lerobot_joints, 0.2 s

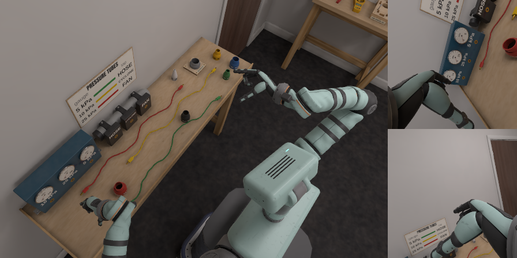R joints 47 129 21 132 -105 68 -66, 345 -191 561, 68 62 -40, 72 -66 22, 61, tips 13 -11 103, 13 89 104, 5 36 63. L joints 48 75 -28 121 77 -111 73, 506 362 200, 10 44 -89, -99 3 -10, 61, tips 13 11 103, 13 -89 104, 5 -36 63. Torso joints 262. Base. Camera 150 356 1214, 26 -43 -86, -77 -64 9
{"right_j1.pos": 47.3, "right_j2.pos": 129.0, "right_j3.pos": 21.1, "right_j4.pos": 131.9, "right_j5.pos": -105.2, "right_j6.pos": 68.3, "right_j7.pos": -66.3, "right_grip.pos": 75, "right_thumb_x.pos": 12.7, "right_thumb_y.pos": -10.6, "right_thumb_z.pos": 103.2, "right_index_x.pos": 13.0, "right_index_y.pos": 88.8, "right_index_z.pos": 103.9, "right_middle_x.pos": 4.8, "right_middle_y.pos": 36.4, "right_middle_z.pos": 62.9, "left_j1.pos": 47.8, "left_j2.pos": 74.7, "left_j3.pos": -28.5, "left_j4.pos": 121.2, "left_j5.pos": 76.8, "left_j6.pos": -110.9, "left_j7.pos": 73.1, "left_grip.pos": 75, "left_thumb_x.pos": 12.7, "left_thumb_y.pos": 10.6, "left_thumb_z.pos": 103.2, "left_index_x.pos": 13.0, "left_index_y.pos": -88.8, "left_index_z.pos": 103.9, "left_middle_x.pos": 4.8, "left_middle_y.pos": -36.3, "left_middle_z.pos": 62.9, "t1.pos": 262.2, "forward.pos": 0.0, "left.pos": 0.0, "turn_left.pos": 0.0}

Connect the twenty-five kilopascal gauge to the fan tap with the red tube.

{"right_j1.pos": 47.4, "right_j2.pos": 129.1, "right_j3.pos": 21.2, "right_j4.pos": 131.7, "right_j5.pos": -105.0, "right_j6.pos": 68.4, "right_j7.pos": -66.5, "right_grip.pos": 75, "right_thumb_x.pos": 12.6, "right_thumb_y.pos": -10.3, "right_thumb_z.pos": 103.3, "right_index_x.pos": 12.9, "right_index_y.pos": 88.9, "right_index_z.pos": 104.2, "right_middle_x.pos": 4.8, "right_middle_y.pos": 36.4, "right_middle_z.pos": 62.8, "left_j1.pos": 51.9, "left_j2.pos": 65.4, "left_j3.pos": -36.6, "left_j4.pos": 123.4, "left_j5.pos": 69.6, "left_j6.pos": -122.9, "left_j7.pos": 66.7, "left_grip.pos": 75, "left_thumb_x.pos": 12.7, "left_thumb_y.pos": 10.2, "left_thumb_z.pos": 103.3, "left_index_x.pos": 12.9, "left_index_y.pos": -88.9, "left_index_z.pos": 104.2, "left_middle_x.pos": 4.8, "left_middle_y.pos": -36.3, "left_middle_z.pos": 62.8, "t1.pos": 261.3, "forward.pos": 0.0, "left.pos": 0.0, "turn_left.pos": 0.0}
